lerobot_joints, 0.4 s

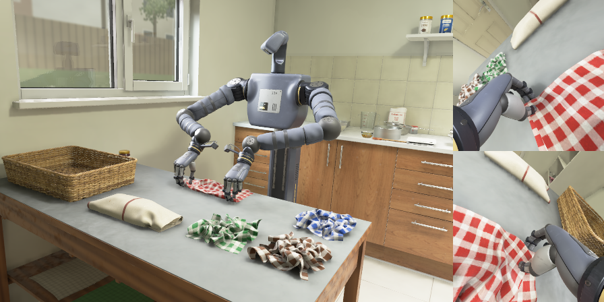R joints 56 34 -79 95 25 -72 78, 586 -137 16, 1 0 -100, 99 -17 1, 31, tips 15 18 125, 23 65 126, 6 64 126, -10 40 66, -22 39 60. L joints 65 32 -90 89 32 -62 73, 607 120 16, 1 1 -100, -100 0 -1, 12, tips 15 -31 125, 24 -58 126, 6 -57 125, -10 -40 66, -22 -39 60. Torso joints 709. Base. Camera 1664 813 463, -81 -55 -21, -57 82 4
{"right_j1.pos": 56.1, "right_j2.pos": 33.6, "right_j3.pos": -79.2, "right_j4.pos": 94.5, "right_j5.pos": 24.6, "right_j6.pos": -72.4, "right_j7.pos": 77.6, "right_grip.pos": 33, "right_thumb_x.pos": 14.6, "right_thumb_y.pos": 18.3, "right_thumb_z.pos": 124.9, "right_index_x.pos": 23.4, "right_index_y.pos": 65.5, "right_index_z.pos": 125.7, "right_middle_x.pos": 6.4, "right_middle_y.pos": 64.1, "right_middle_z.pos": 125.9, "right_ring_x.pos": -9.7, "right_ring_y.pos": 40.2, "right_ring_z.pos": 65.9, "right_little_x.pos": -21.6, "right_little_y.pos": 39.3, "right_little_z.pos": 59.8, "left_j1.pos": 65.3, "left_j2.pos": 31.9, "left_j3.pos": -90.1, "left_j4.pos": 88.8, "left_j5.pos": 32.2, "left_j6.pos": -61.6, "left_j7.pos": 73.0, "left_grip.pos": 12, "left_thumb_x.pos": 14.7, "left_thumb_y.pos": -30.7, "left_thumb_z.pos": 124.9, "left_index_x.pos": 23.8, "left_index_y.pos": -58.3, "left_index_z.pos": 125.7, "left_middle_x.pos": 6.4, "left_middle_y.pos": -56.5, "left_middle_z.pos": 125.2, "left_ring_x.pos": -9.9, "left_ring_y.pos": -40.0, "left_ring_z.pos": 66.3, "left_little_x.pos": -21.6, "left_little_y.pos": -39.2, "left_little_z.pos": 59.7, "t1.pos": 709.2, "forward.pos": 0.0, "left.pos": 0.0, "turn_left.pos": 0.0}

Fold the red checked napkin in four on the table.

{"right_j1.pos": 55.9, "right_j2.pos": 33.5, "right_j3.pos": -79.4, "right_j4.pos": 94.2, "right_j5.pos": 24.2, "right_j6.pos": -72.1, "right_j7.pos": 77.7, "right_grip.pos": 12, "right_thumb_x.pos": 15.5, "right_thumb_y.pos": 29.4, "right_thumb_z.pos": 124.1, "right_index_x.pos": 23.5, "right_index_y.pos": 55.8, "right_index_z.pos": 124.8, "right_middle_x.pos": 6.5, "right_middle_y.pos": 53.6, "right_middle_z.pos": 125.0, "right_ring_x.pos": -9.7, "right_ring_y.pos": 40.2, "right_ring_z.pos": 66.0, "right_little_x.pos": -21.5, "right_little_y.pos": 39.4, "right_little_z.pos": 59.9, "left_j1.pos": 65.1, "left_j2.pos": 31.8, "left_j3.pos": -90.2, "left_j4.pos": 88.6, "left_j5.pos": 32.0, "left_j6.pos": -61.3, "left_j7.pos": 73.1, "left_grip.pos": 0, "left_thumb_x.pos": 14.6, "left_thumb_y.pos": -41.4, "left_thumb_z.pos": 124.2, "left_index_x.pos": 23.3, "left_index_y.pos": -48.3, "left_index_z.pos": 124.5, "left_middle_x.pos": 6.6, "left_middle_y.pos": -48.1, "left_middle_z.pos": 125.0, "left_ring_x.pos": -9.9, "left_ring_y.pos": -40.0, "left_ring_z.pos": 66.4, "left_little_x.pos": -21.4, "left_little_y.pos": -39.2, "left_little_z.pos": 59.8, "t1.pos": 708.9, "forward.pos": 0.0, "left.pos": 0.0, "turn_left.pos": 0.0}
